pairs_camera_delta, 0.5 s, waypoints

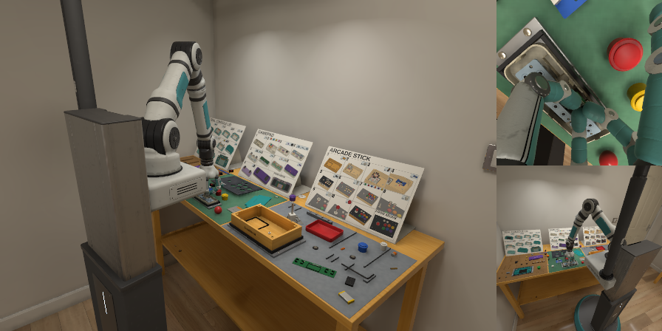R -194 136 1437, -1 95 32, 63 25 -74, 6, tips 0 -10 133, 102 -33 138, 7 9 133, -7 9 133, -102 -33 138. Base. Camera 1465, 1 -95 -31

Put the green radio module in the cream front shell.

position x=+0 y=+7 z=+2 grip=-6 thumb thumb_x=+0 thumb_y=+2 thumb_z=-1 index index_x=+1 index_y=+0 index_z=-1 middle middle_x=-2 middle_y=-1 middle_z=-1 ring ring_x=+3 ring_y=-1 ring_z=-2 little little_x=+0 little_y=+0 little_z=+0 | base forward=+0 left=+0 turn_left=+0.0
